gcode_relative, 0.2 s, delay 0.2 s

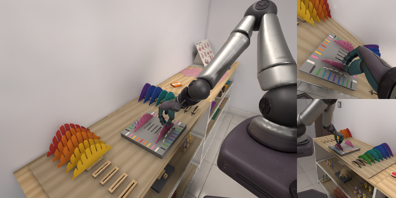R 412 119 97, 8 3 -100, 97 21 8, 4, tips 15 37 124, 24 55 126, 6 56 125, -10 43 56, -22 42 51. Base. Camera 14 503 524, 71 -52 -48, -61 -79 -5

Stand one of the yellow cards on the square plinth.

G91 G1 X9.4 Y40.3 Z13.8 A0.0 B0.0 C0.0 S13.3
M100 (little) 0.8 -0.1 2.5
